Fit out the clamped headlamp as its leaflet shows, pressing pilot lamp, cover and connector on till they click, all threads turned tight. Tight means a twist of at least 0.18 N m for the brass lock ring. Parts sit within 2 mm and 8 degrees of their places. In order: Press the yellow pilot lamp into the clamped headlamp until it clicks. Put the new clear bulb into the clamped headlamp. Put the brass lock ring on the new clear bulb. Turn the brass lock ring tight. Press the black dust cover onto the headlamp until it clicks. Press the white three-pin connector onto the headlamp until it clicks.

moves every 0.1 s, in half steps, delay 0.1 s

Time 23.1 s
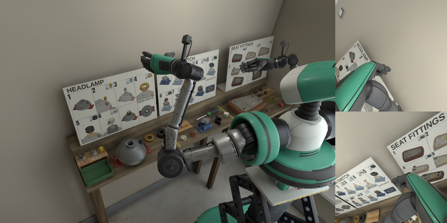C540 R620641520415539466472520594096t515488623i521606624m504606625r487607622l472604602e712681475 L498598457493521597600496508096t515512623i521394624m504394625r487393622l472396602e513662374

hold
B500502500
B499506501
B497512502
B495519503
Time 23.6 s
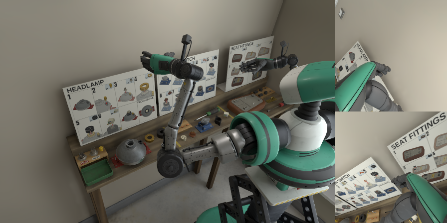C540 R619641519415539466471520594096t515488623i521606624m504606625r487607622l472604602e710681474 L496598456493522597600496508096t515512623i521394624m504394625r487393622l472396602e511662373

B493526504
B492532506
B491537507
L498500498 B490542507
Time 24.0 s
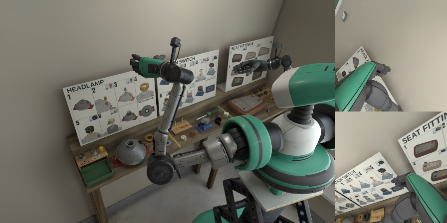C540 R605641512415539464470520593096t515488623i521606624m504606625r487607622l472604602e698681469 L484598447491522597599496510096t515512623i521394624m504394625r487393622l472396602e500662364

B489546507
B488549508
B487552509
B486554510
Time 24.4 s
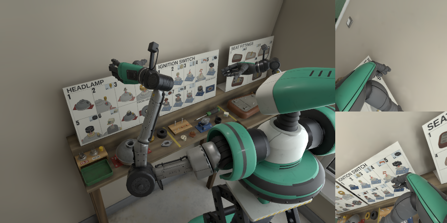C540 R585641502416539462468520593096t515488623i521606624m504606625r487607622l472604602e679681460 L465598434489522597599496512096t515512623i521394624m504394625r487393622l472396602e484662351

R500498498 B486555510
B486556510
B486555509
B487554509
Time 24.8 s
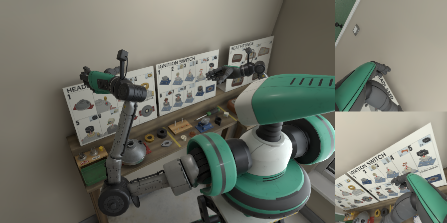C540 R562641488417539460466520592096t515488623i521606624m504606625r487607622l472604602e657681449 L444598417486522597599496515096t515512623i521394624m504394625r487393622l472396602e465662335

B487551509
B488549508
B489545507
B491541507
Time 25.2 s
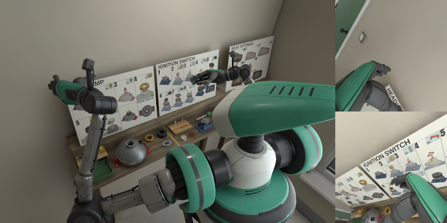C540 R543641476418539458463520591096t515488623i521606624m504606625r487607622l472604602e638681439 L426598402484521596598496517096t515512623i521394624m504394625r487393622l472396602e449662321

B491535507
B492530505
B494524504
B496518503
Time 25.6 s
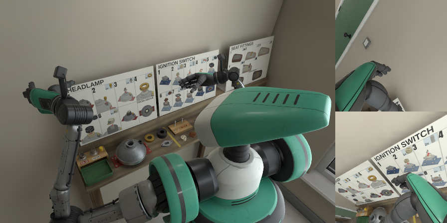C540 R530641468419539457462520590096t515488623i521606624m504606625r487607622l472604602e626681433 L414598392483521596598496518096t515512623i521394624m504394625r487393622l472396602e439662312

B498511502
B499505502
B500501509
B500499523
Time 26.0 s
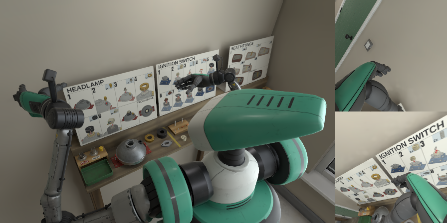C540 R526641466419539456461520590096t515488623i521606624m504606625r487607622l472604602e623681432 L411598389482522596598496520096t515512623i521394624m504394625r487393622l472396602e437662308

B500499540
B500500555
B500501566
B500500573
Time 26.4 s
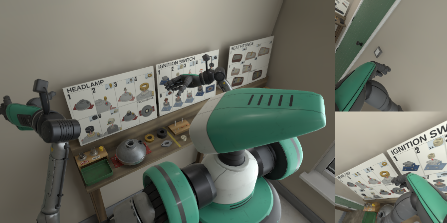C540 R509641460426539445449520583096t515488623i521606624m504606625r487607622l472604602e609681440 L406598368468522592594496533096t515512623i521394624m504394625r487393622l472396602e442662292

B500499576
B500499575
B500500570
B500500562
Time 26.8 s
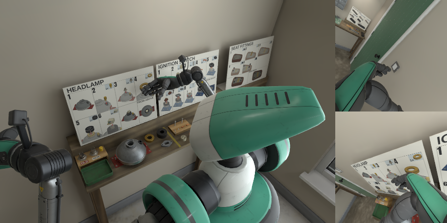C540 R486641448439539431433520571096t515488623i521606624m504606625r487607622l472604602e588681448 L404598336450522584585496552096t515512623i521394624m504394625r487393622l472396602e455662269

B500500549
B500500534
B500501517
hold
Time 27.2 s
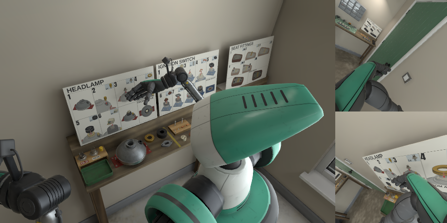C540 R475641439447539425426520564096t515488623i521606624m504606625r487607622l472604602e577681451 L405598320442521578580496560096t515512623i521394624m504394625r487393622l472396602e463662258

hold
hold
hold
Li498500500m500513500r500505501
Li496500500m500539491r500528499l501515506
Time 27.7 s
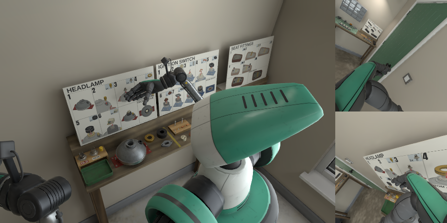C540 R475641439446539425426520564096t515488623i521606624m504606625r487607622l472604602e577681451 L405598320442522578580496560096t515512623i521394624m504396625r487394622l472396602e463662258

Li495500500m501557468r501560478l505546502
Lm502548453r502560452l507564478
Li498500500m502524459r504536447l506549454
Lm501506478l503521458
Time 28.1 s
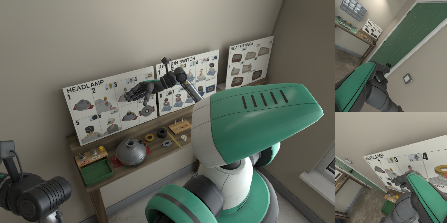C540 R475641439446539425426520564096t515488623i521606624m504606625r487607622l472604602e577681451 L405598320442522578580496560071t515512623i516396624m506456582r490460579l478460584e463662258

Ll500500478
Ll500499493
Lm500500499r500500499l500499497
Ri498500500m500487500r500495501 Ll501500497
Ri496500500m500461491r500472499l501485506
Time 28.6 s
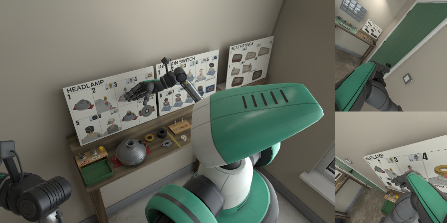C540 R475641439446539425426520564096t515488623i521606624m504606625r487607622l472604602e577681451 L405598320442522578580496560072t515512623i516395624m506456575r490460567l478461561e463662258

Ri495500500m501443468r501440477l505454502
Rm502452453r502441452l507436478
Ri498500500m502476459r504464447l506451454
Rm501494478r502491466l504479458
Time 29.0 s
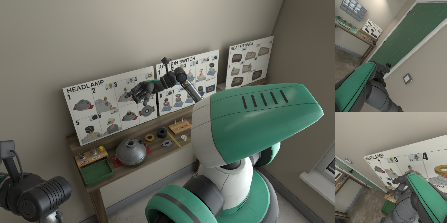C540 R475641439446539425426520564072t515488623i516604624m505546588r490543589l477547595e577681451 L405598320442522578580496560072t515512623i516395624m506456574r490460566l479461559e463662258

Rl501499476
Rl501501495
R504502496494500502500t500504501i499496501r500500499l501501497 L500502504498504502500t500496501i499504501
R515506487481502508500t500510501i499490501 L501510512495512506500t500490501i499509501
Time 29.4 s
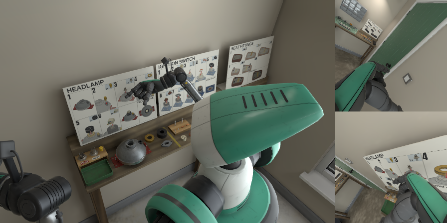C540 R475641439446539425426520564072t515488623i516605624m506544575r490540567l479538562e577682450 L405598320442522578580496560072t515512623i516395624m506456574r490460566l479461559e463662258

R528512474463502513500t500511501i500489501 L502522522491520511500t500489501i500511501
R539518463447502518500t500513500i500487500l500500499 L502532530487528515500t500487500i500513500
R545522456438504523500t500503501i500496501m500500499e553592415 L503538538483536517500t500488500i500513500
R548522452432504526500t500517501i500483501m500500498r500501498l500500498e553596391 L502542546480540522500t500487500i500513500
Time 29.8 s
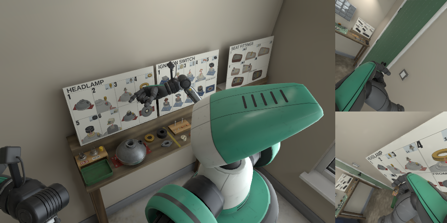C540 R481643433442511419424530558051t515502624i515591625m506544575r490540566l479539560e586696440 L406603325453523585588507547050t515498624i515409625m506456574r490460566l479461559e465672261

R550518454432502528500t500504500i500497500m500500499r500500499l500500499e550590375 L504546550480542524500t500486500i500513500
R551512458435498533500t500512500i501489500m500500499r500500499 L506550554480542526500t500487500i500512500
R549504466437496537500t500494499i500505499m500500501r500500501l500500501 L507552556480540524500t500489500i500512500
R550498470439494543500t500497499 L509552559484532521500t500491500i500505500
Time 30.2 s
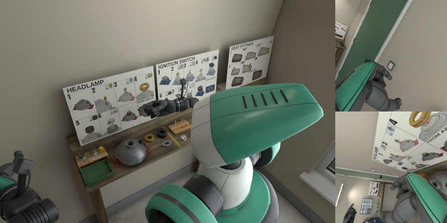C540 R491645425444463426418537543037t515511625i515582626m506544573r490540565l478539559e595711413 L408613336475530592595527517027t515483624i515425625m506456574r490460566l479461559e469682264

R546494476439492543500e534522381 L509554559488524519500t500494500i500504500
R539490487439488539500e538506421 L511558561491518515500t500498500i500503500
R528488498439484533500e530500453 L511558561493512511500
R515488509436480527500e514500471 L509558561497506506500t501489497i502513497m500500498r500500498l500500499
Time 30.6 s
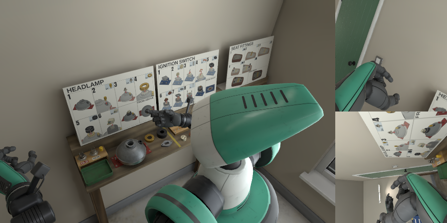C540 R500641421465422448407526524044t515507624i515587625m506544574r490540566l478539560e601714395 L410624348486536592592539499017t515476624i515430625m506456574r490460566l479461559e473687266

R501492514435474517500e512498497 L507560560498502502500t500499500i500501500m500500501r500500499l500500501
R486496521436470501500e516494527 L509560557500498500500t501490498i501509498m500500499r500500498l500500499
R476500526439466487500 L513560557t499504501i498494501m500500501r500500501l500500501
R470502531440466479500 L517560557498498498500i499496501
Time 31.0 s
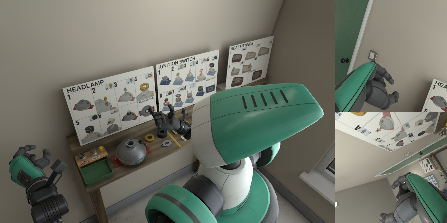C540 R500639426477404483403524496044t515507624i515587625m506544574r490540566l478539560e604713398 L412636360486537592591541498007t516470623i516438624m506456573r490460565l479461559e477693269

R468506529440468475500 L517562555496500498500t499506501
R466508529441470469500 L520562553494502500500
R466512527443472463500 L522562552492506505500
R466514527443474461500 L526560552489512507500e508502495
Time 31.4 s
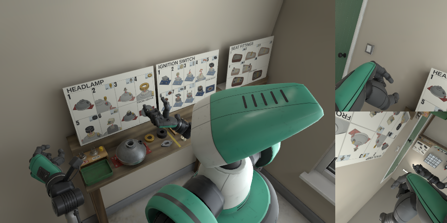C540 R493641433460410515413532463044t515507624i515587625m506544574r490540566l478539560e611706417 L416649371486539591591540496015t515474624i515432625m506456574r490460566l478461560e480697272

R468514523442476459500 L526560550485518511500
R469512519444480456500 L528558548479524518500
R473514514444484452500 L528558548478530522500
R475516510444488452500 L528556548474532526500
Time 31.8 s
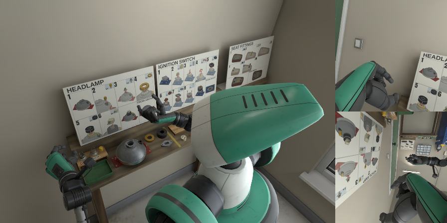C540 R485644439433436538430535437044t515507624i515587625m506544574r490540566l478539560e616682444 L422662381494549587585548479015t515475624i515432625m506456574r490460566l478461560e478693268

R477518508444492452500e492370573 L526552546474534528500
R478518504444496454500e478400550 L522544542472534530500
R482518497444500454500 L517540539472532530500
R482524496444504454500 L513540539472530530500
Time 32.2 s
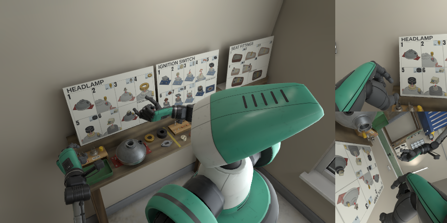C540 R480650440418478552443526422044t515507624i515587625m506544574r490540566l478539560e613661456 L428673390502564577566556451015t515475624i515432625m506456574r490460566l478461560e467679264

R483530493444506452500 L511538541471528533500
R483540489446510452500 L508538546469528535500
R487548489448516452500 L508536548469526535500
R492562497450524452500 L506536550467524533500
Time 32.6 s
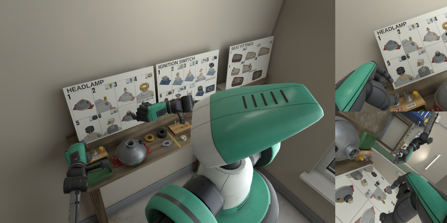C540 R477658439422526557444513418044t515507624i515587625m506544574r490540566l478539560e602658460 L430682398500579562541556428015t515475624i515432625m506456574r490460566l478461560e458673271

R500574506452528452500 L508534553467522535500
R511584517456532453500 L509534557465520535500
R526586528462534457500 L511534557465518535500
R543584541467536463500 L511530559465516537500
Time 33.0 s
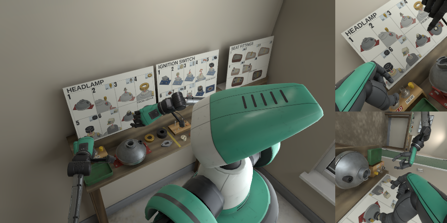C540 R478676441449566555432508427044t515507624i515587625m506544574r490540566l478539560e595660460 L431690408488590542517544412015t515475624i515432625m506456574r490460566l478461560e453676287

R560574545469538468500 L511528557467516537500
R576560548472540478500 L512524553469514533500
R588542545475540488500 L510520543474510528500
R589522533476536500500 L509514533480508524500
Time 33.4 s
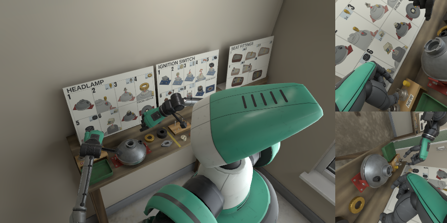C540 R492691450477584549416508446044t515507624i515587625m506544574r490540566l478539560e605659459 L432696419470592523498524403015t515475624i515432625m506456574r490460566l478461560e450677304

R580506519476530506500 L508510525485506517500
R561498509483522507500 L505506518489504511500
R541496505488514505500 L503504510495502506500
R520498502494508502500 L500504506496502504500
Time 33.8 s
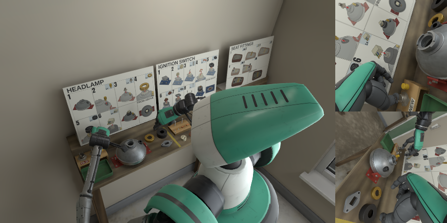C540 R507692453482590540408499462044t515507624i515587625m506544574r490540566l478539560e621651454 L433698423460590516492514401015t515475624i515432625m506456574r490460566l478461560e450676310

R510498501496504502500
hold
hold
hold
